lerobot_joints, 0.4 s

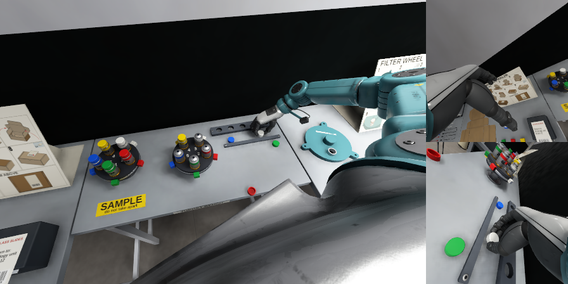R joints 56 74 -88 71 139 -47 -95, 396 -466 20, 0 0 -100, 49 87 0, 21, tips 15 28 124, 24 64 125, 6 65 125. L joints 108 58 -49 97 80 -112 33, 446 351 528, 0 0 -100, -100 0 0, 96, tips 15 12 123, 21 -106 124, 4 -106 125. Torso joints 393. Base. Head -31 54. Camera 104 -38 590, 51 -31 -81, -52 -85 0
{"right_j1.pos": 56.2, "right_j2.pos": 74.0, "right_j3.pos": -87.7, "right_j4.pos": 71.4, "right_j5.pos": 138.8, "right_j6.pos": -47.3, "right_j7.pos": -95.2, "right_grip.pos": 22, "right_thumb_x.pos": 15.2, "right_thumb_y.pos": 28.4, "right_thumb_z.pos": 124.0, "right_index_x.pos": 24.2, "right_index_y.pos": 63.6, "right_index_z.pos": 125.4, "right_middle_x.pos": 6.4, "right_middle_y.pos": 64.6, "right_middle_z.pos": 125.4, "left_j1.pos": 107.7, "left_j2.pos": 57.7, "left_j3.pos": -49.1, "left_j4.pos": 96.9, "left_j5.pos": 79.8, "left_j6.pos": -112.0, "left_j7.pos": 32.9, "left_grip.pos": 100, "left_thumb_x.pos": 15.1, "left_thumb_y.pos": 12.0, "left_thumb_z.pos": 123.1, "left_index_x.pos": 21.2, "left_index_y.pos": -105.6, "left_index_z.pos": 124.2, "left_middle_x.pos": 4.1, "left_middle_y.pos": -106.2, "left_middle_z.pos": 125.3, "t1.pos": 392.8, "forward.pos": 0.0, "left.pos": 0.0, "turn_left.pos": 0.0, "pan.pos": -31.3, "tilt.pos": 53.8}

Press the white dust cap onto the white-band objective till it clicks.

{"right_j1.pos": 62.5, "right_j2.pos": 79.3, "right_j3.pos": -88.8, "right_j4.pos": 89.3, "right_j5.pos": 125.0, "right_j6.pos": -39.3, "right_j7.pos": -71.3, "right_grip.pos": 6, "right_thumb_x.pos": 17.3, "right_thumb_y.pos": 44.4, "right_thumb_z.pos": 119.1, "right_index_x.pos": 22.1, "right_index_y.pos": 56.4, "right_index_z.pos": 122.8, "right_middle_x.pos": 6.3, "right_middle_y.pos": 55.6, "right_middle_z.pos": 121.4, "left_j1.pos": 107.7, "left_j2.pos": 57.6, "left_j3.pos": -49.1, "left_j4.pos": 96.9, "left_j5.pos": 79.8, "left_j6.pos": -111.9, "left_j7.pos": 32.9, "left_grip.pos": 100, "left_thumb_x.pos": 15.1, "left_thumb_y.pos": 12.0, "left_thumb_z.pos": 123.1, "left_index_x.pos": 21.2, "left_index_y.pos": -105.6, "left_index_z.pos": 124.2, "left_middle_x.pos": 4.1, "left_middle_y.pos": -106.2, "left_middle_z.pos": 125.3, "t1.pos": 392.8, "forward.pos": -0.2, "left.pos": -0.1, "turn_left.pos": 0.0, "pan.pos": -31.1, "tilt.pos": 53.8}
